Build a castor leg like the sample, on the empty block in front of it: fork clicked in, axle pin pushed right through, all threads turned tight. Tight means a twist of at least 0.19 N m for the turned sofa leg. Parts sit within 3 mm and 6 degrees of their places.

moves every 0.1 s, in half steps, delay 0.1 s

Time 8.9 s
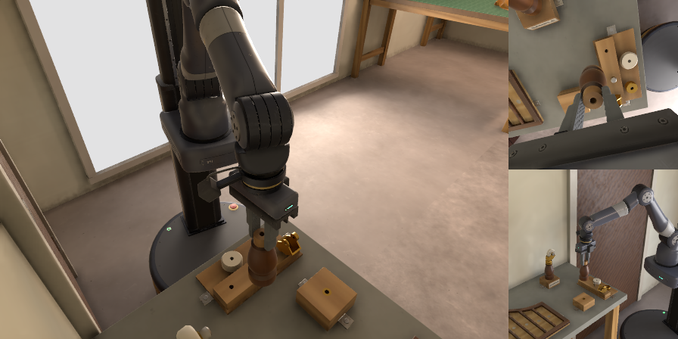C539 R508616346500600500426500568029e481526420

R592500492501398501500
R590508490501404501500
R583514492500416500500
R561518495500444500500
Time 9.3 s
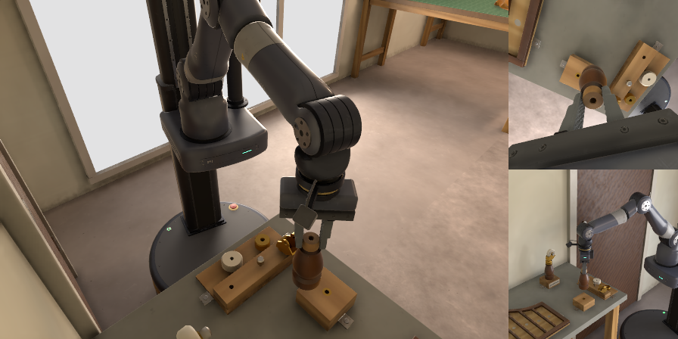C539 R528617344500600502400500498029e491535415

R538518498501474499500
R516512498501492499500
hold
hold
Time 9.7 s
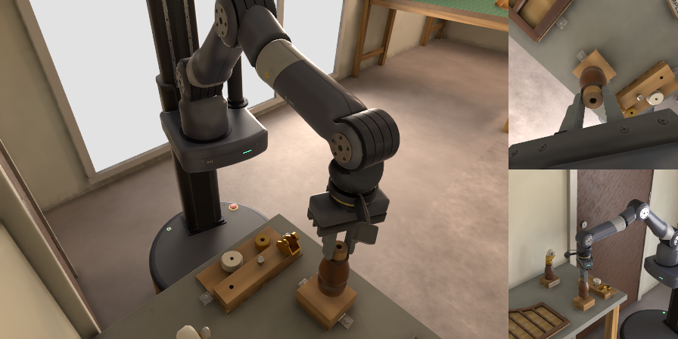C539 R538621343500600503404501472029e497541412

hold
hold
R494506503
R492514506
R492516506
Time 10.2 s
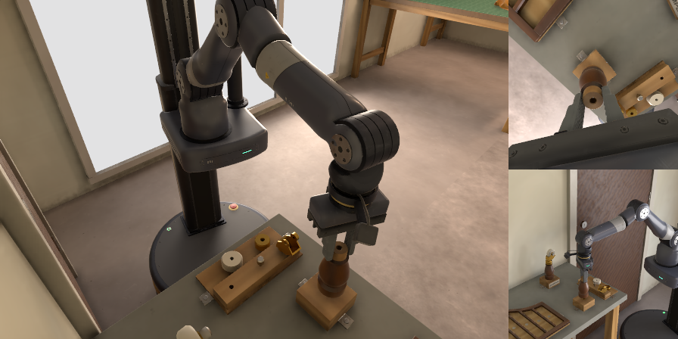C539 R538621343500600503404501472029e496541412

R496512504
R499512501499500501500
R499510501
hold
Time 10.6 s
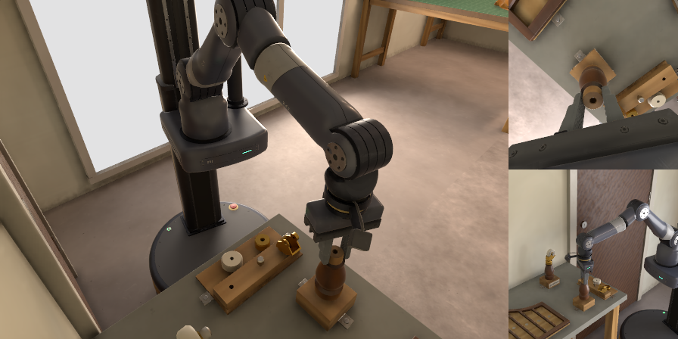C539 R537625344499600502404500472029e496541412

hold
R497500500500550500500
R499500501500600500500
R499500501500618500500
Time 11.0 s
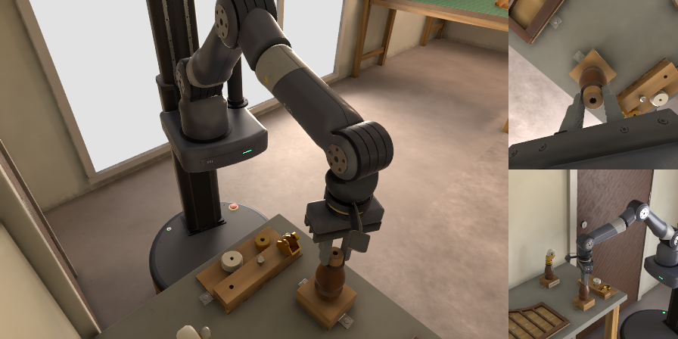C539 R537626344499600502401499485029e497541412

R499500501500618500500
R499500501500622500500
R499500501500622500500
R499500501500620500500
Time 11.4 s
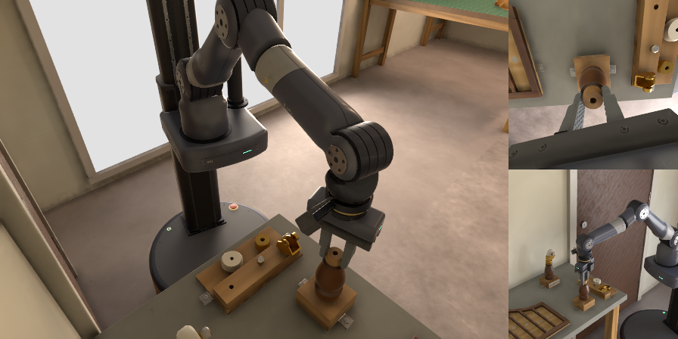C539 R537626344500600503427498568029e497541412

R499500501500620500500
R499500501500620500500
R499500501500620500500
R499500501500620500500
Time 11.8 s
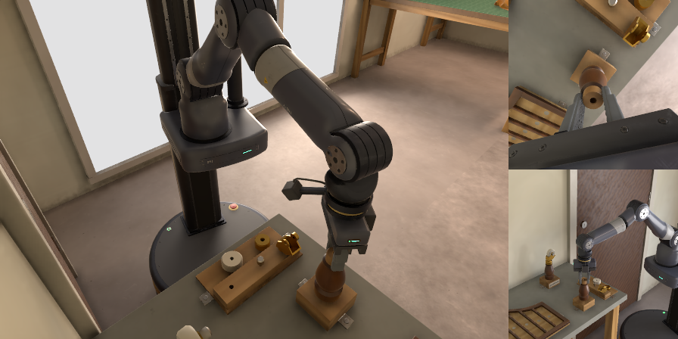C539 R537626344500600502508498600029e497541412

R499500501501622501500
R499500501501620501500
R499500501500620500500
R499500501500620500500
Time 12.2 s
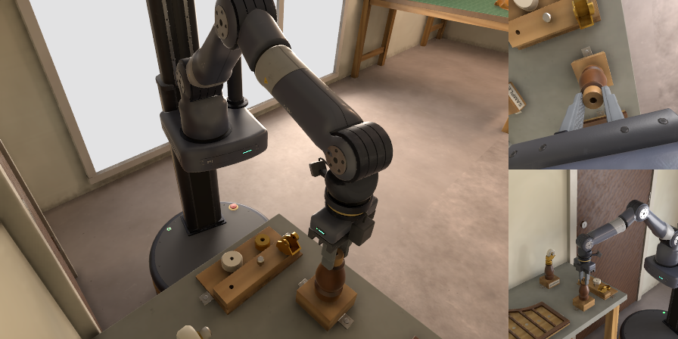C539 R537626343500600502583499556029e497541412

R499500501500620500500
R499500501500620500500
R499500501500620500500
R499500501500622500500
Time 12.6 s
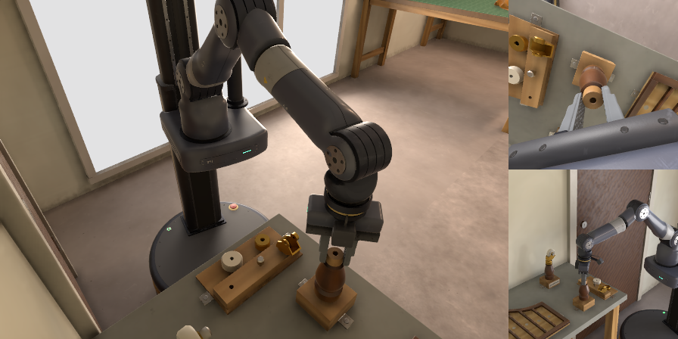C539 R537626343500600502596501471029e496541412

R499500501500622500500
R499500501500620500500
R499500501500620500500
R499500501500620500500
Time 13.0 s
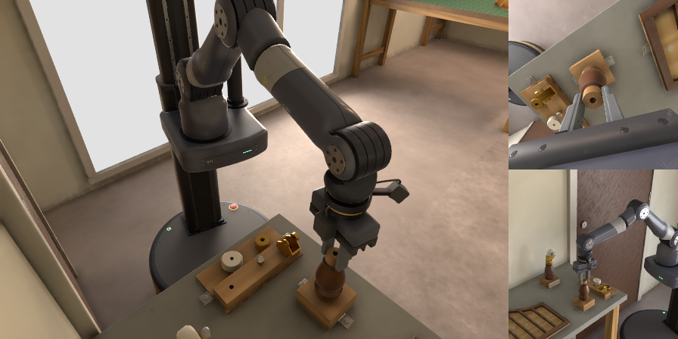C539 R537626343500600502536502407029e496541412

R499500501500616500500
R499500501500596500500
R499500501500570500510
R499500501500538500500
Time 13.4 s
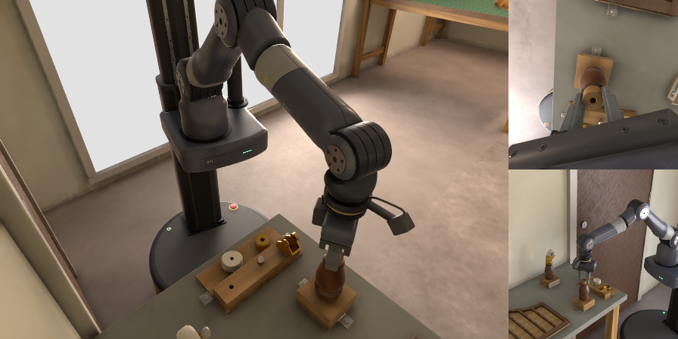C539 R537626344499600502456501410029e497541412

hold
hold
R499498501500492500500
R497498500500450500500
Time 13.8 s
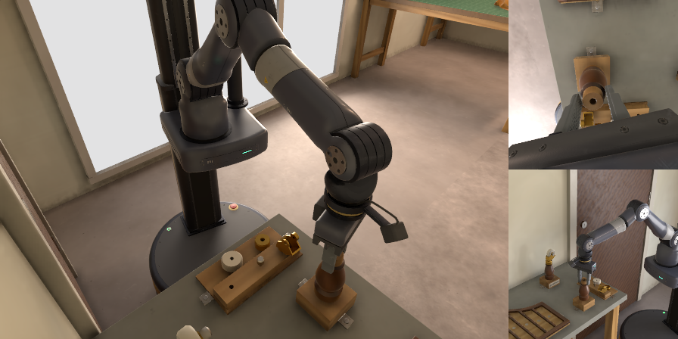C539 R537626344499600502442501419039e497541412

R497498500500404500500
R499498501501384499500
R499498501500382497500
R500498500499378499500
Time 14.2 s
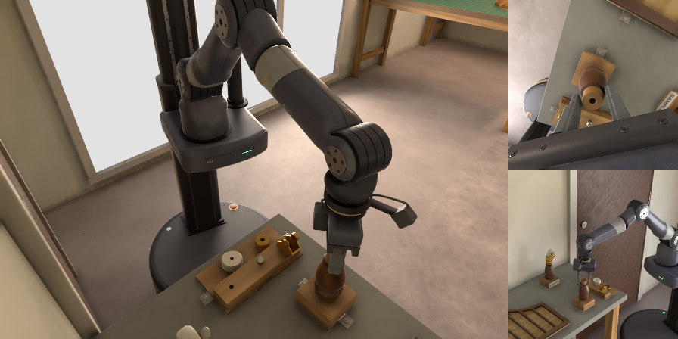C539 R537626344500600502496502400039e497541412

R499498501500380500500
R499498501500380500500
R499498501499380499500
R499498501499378499500
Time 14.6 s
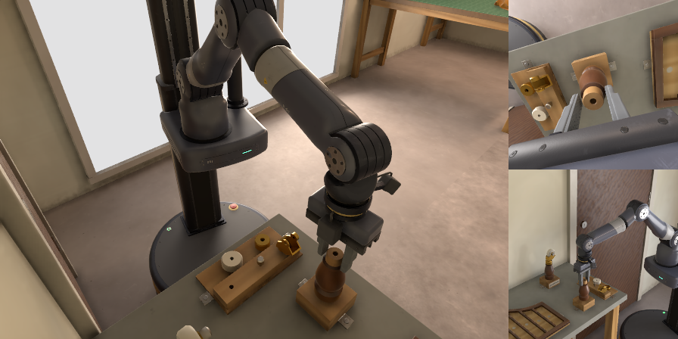C539 R537626343500600502576501435039e496541412

R499498501500380500500
R499498501500380500500
R499498501500380500500
R499498501500380500500
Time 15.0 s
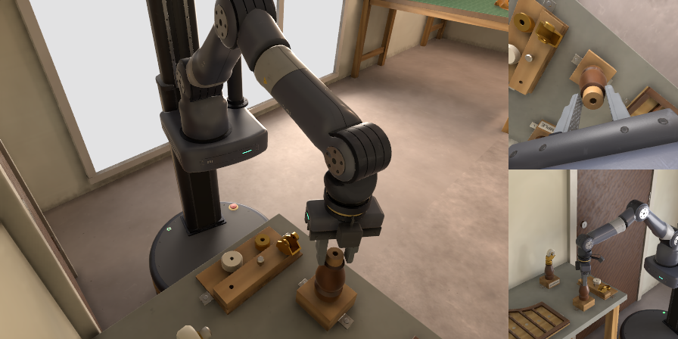C539 R537626344500600502598499519039e496541412

R499500501499380499500
R499500501499380499500
R499498501500378500500
R499498501500380500500
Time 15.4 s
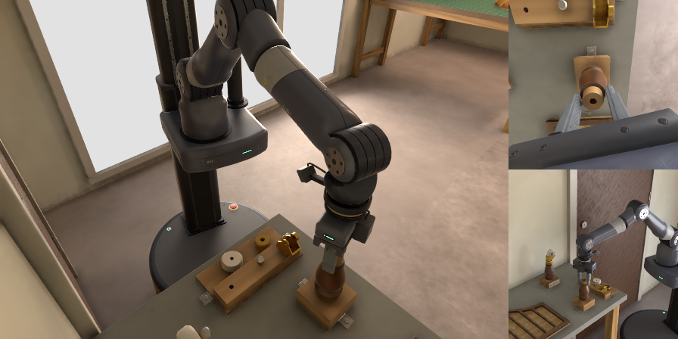C539 R537626344500600503546498589039e496541412

R497498503499380499500
R497498503499380499500
R499498501500380500500
R497498500500380500500
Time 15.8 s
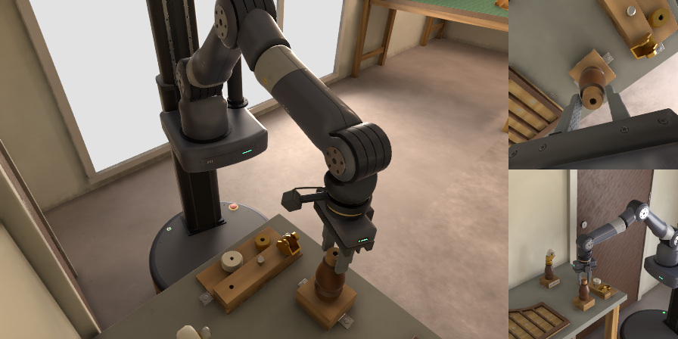C539 R537626344500600503459498591039e496541412

R496498501499384499500
R497498503499404499500
R499498501500432500461
R500498500500464500500
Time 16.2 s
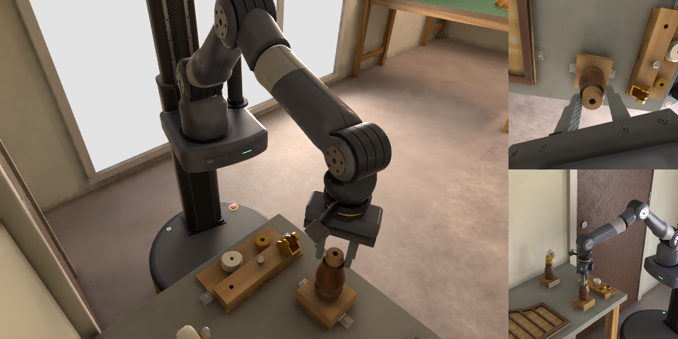C539 R537626344500600503405499532039e496541412

hold
hold
hold
hold
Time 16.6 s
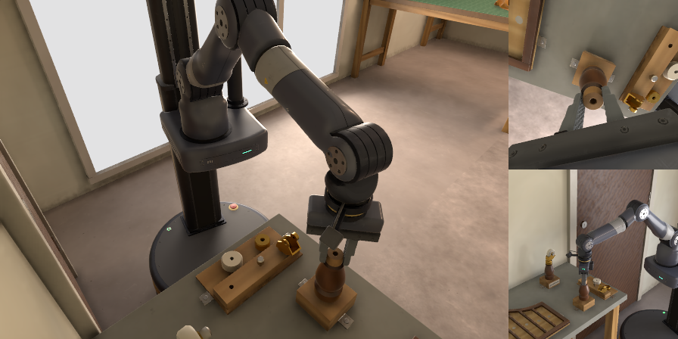C539 R537626344499600503401499516029e497541412

R497498503500508500500
R497500503500550500500
R499500501500594500500
R499500501500616500500
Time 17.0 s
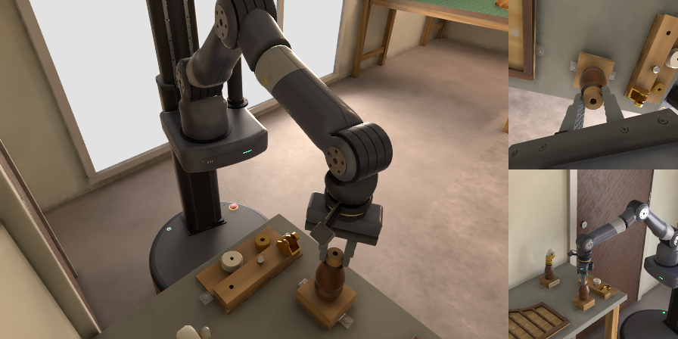C539 R537626344500600503408499540029e497541412

R499500501500620500500
R499500501500620500500
R499500501501620501500
R499500501501622501500
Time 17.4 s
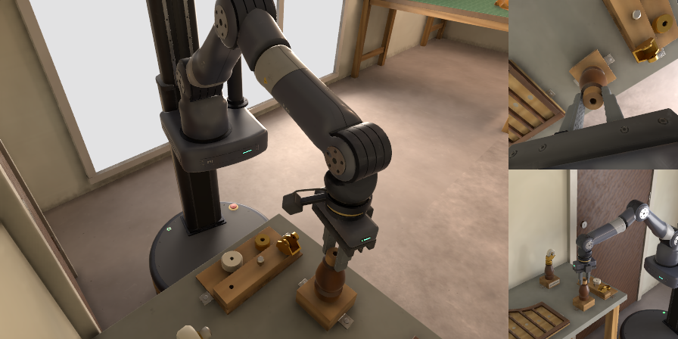C539 R537626344500600502473498596029e496541412

R499500501501620501500
R499500501500618500500
R499500501501620499500
R499500501501620499500
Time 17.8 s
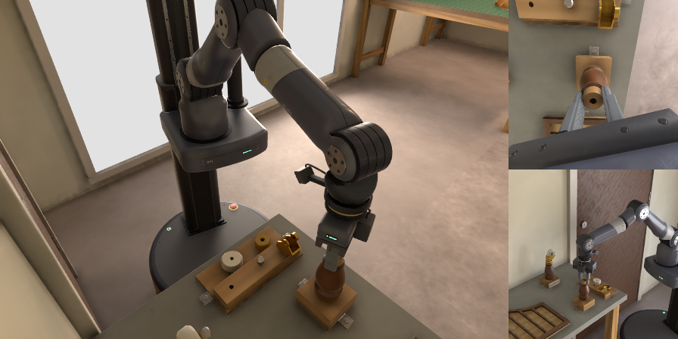C539 R537626344500600502559498581029e497541412

R499500501501622499500
R499500501501620499500
R499500501501620499500
R497500500501618499500
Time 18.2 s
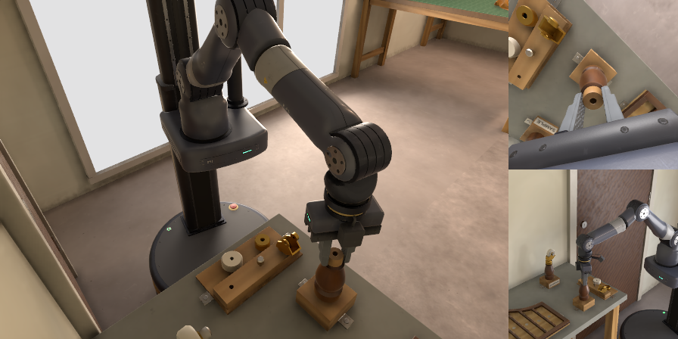C539 R537626343500600502600500504029e497541412

R497500500501620499500
R497500500500620500500
R497500500500620500500
R497500500500620500500
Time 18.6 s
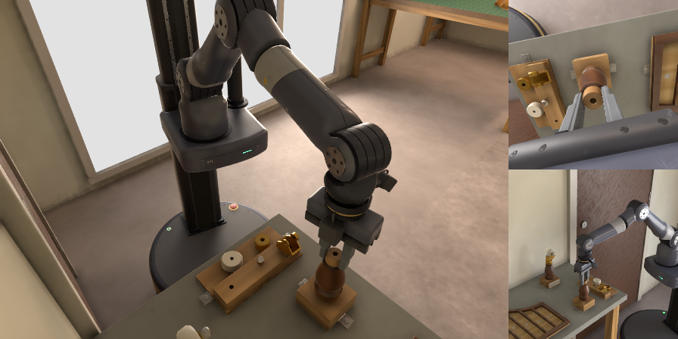C539 R537626344500600502566502425029e496541412

R497500500500620500500
R497500500500620500500
R499500501500620500500
R499500501500620500500
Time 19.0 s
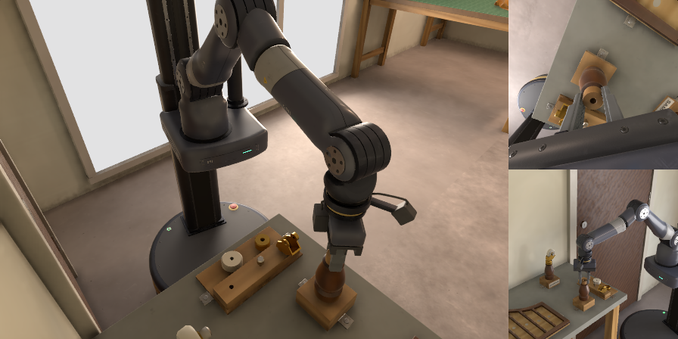C539 R537626344500600502482502402029e496541412

R497500500500612500500
R497500500500570500500
R497500500500526500500
hold
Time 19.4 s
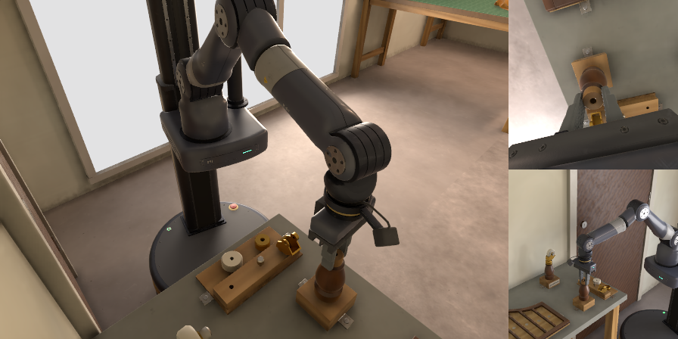C539 R537626344500600502427501432029e497541412

hold
R497500500500500500511
hold
hold
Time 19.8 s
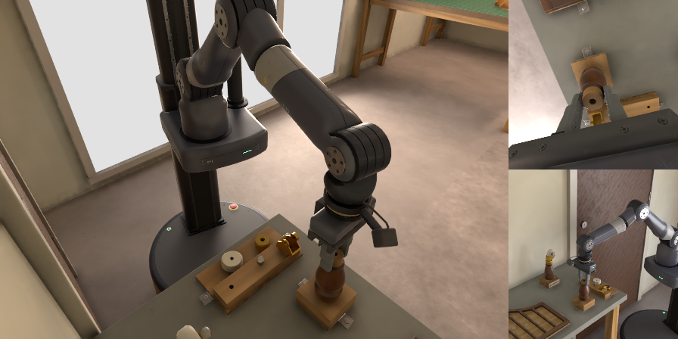C539 R537627343500600502426501433039e496541412

hold
R497496503500490500500
R499496501500450500500
R499498501500406500500
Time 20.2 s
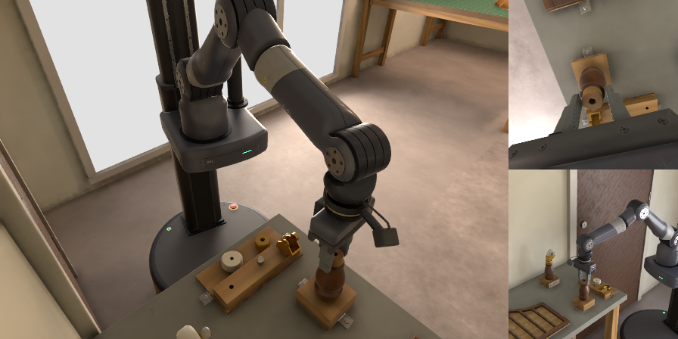C539 R537626344500600502431501427040e496541412

R499500501500384500500
R499498501500380500500
R499498501500380500500
R500498500500378500500
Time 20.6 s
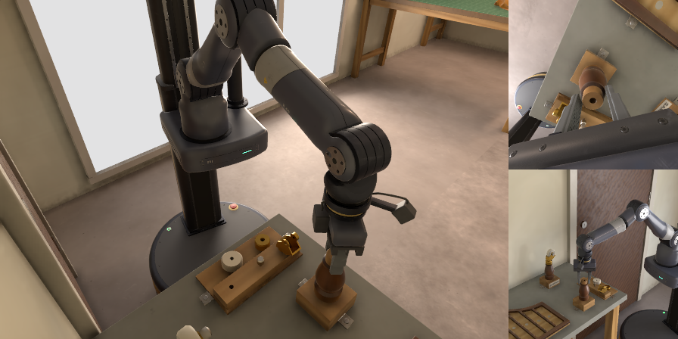C539 R537626344500600502509502400040e496541412

R500498500499378499500
R499498501500380497500
R499498501500380500500
R499500501500382500500
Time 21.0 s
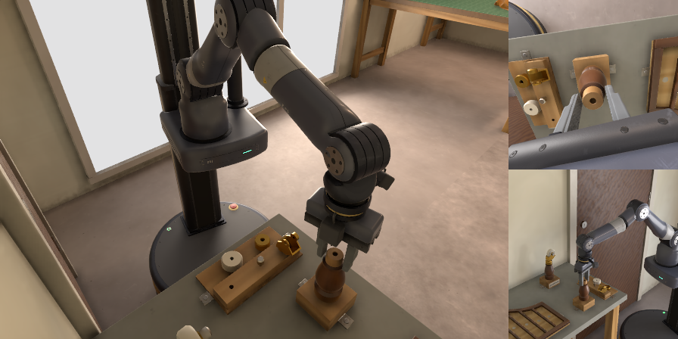C539 R537626343501600502584501446040e496541412

R499500501500380500500
R499498501500378500500
R499498501500380500500
R499498501499380499500
